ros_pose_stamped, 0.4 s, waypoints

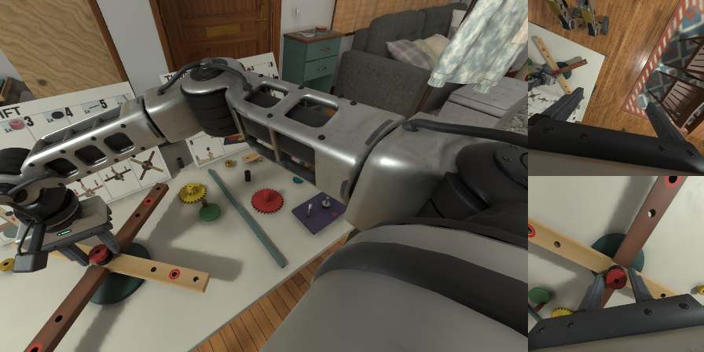R 479 23 90, 0 0 -100, 27 96 0, 43. L 340 406 546, 0 0 -100, 0 100 0, 110. Base. Head -45 44. Camera 98 -58 502, 51 -51 -69, -71 -71 0
right_pose: {position: {x: 0.4787, y: 0.0235, z: 0.0901}, orientation: {x: -0.136, y: -0.991, z: 0.001, w: 0.000}}
right_gripper: {position: 0.0428}
left_pose: {position: {x: 0.3396, y: 0.4057, z: 0.5465}, orientation: {x: -0.001, y: 1.000, z: 0.000, w: 0.001}}
left_gripper: {position: 0.1100}
base: {forward: 0.0000, left: 0.0000, turn_left: 0.000}
head: {pan: -0.784, tilt: 0.762}

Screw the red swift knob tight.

right_pose: {position: {x: 0.4788, y: 0.0233, z: 0.0899}, orientation: {x: 0.113, y: -0.994, z: 0.001, w: 0.000}}
head: {pan: -0.781, tilt: 0.762}
